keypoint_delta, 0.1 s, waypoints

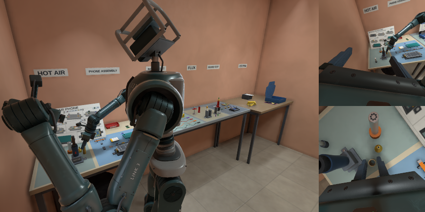R -522 577 947, -42 90 -6, -14 0 99, 29. L -387 166 474, -54 25 81, 81 43 40, 110. Base. Camera 637, 0 29 96, 100 0 0

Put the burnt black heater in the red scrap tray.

R526442495442460485439460502 L500500500 B501500500
